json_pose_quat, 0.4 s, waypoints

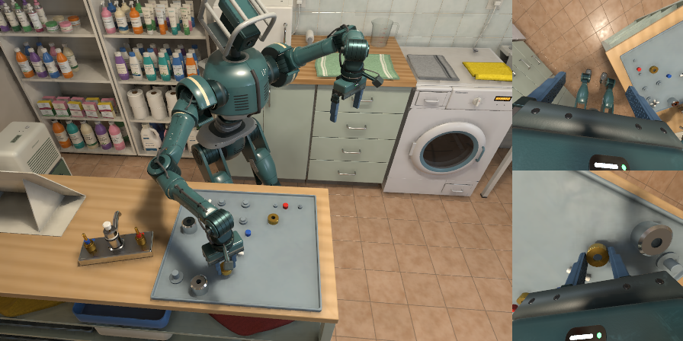R 536 -475 902, 0 0 -100, -21 -98 0, 38. L 495 86 1191, 0 0 -100, 0 -100 0, 110. Base. Camera 1053 -779 1837, -56 48 -68, 66 75 -2
{"right": {"position": [0.536, -0.475, 0.902], "rotation": [0.001, 0.994, -0.105, 0.000], "gripper": 0.038}, "left": {"position": [0.495, 0.086, 1.191], "rotation": [0.000, -1.000, 0.000, 0.000], "gripper": 0.110}, "base": [0.000, 0.000, 0.000]}

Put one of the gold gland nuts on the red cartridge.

{"right": {"position": [0.406, -0.546, 0.969], "rotation": [-0.002, 0.996, -0.089, -0.003], "gripper": 0.023}, "left": {"position": [0.494, 0.086, 1.191]}}
